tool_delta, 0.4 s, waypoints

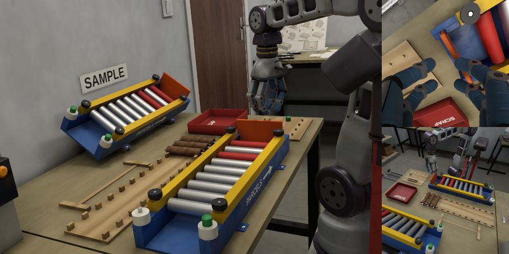R 193 305 1084, -3 100 4, -83 -1 -55, 26, tips 19 -21 147, 18 21 146, -18 21 146, -18 -20 147. Camera 434, -3 30 95, 99 10 0

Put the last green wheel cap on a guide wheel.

R414369523501497500499t500501499i500499500m500500500r500500499
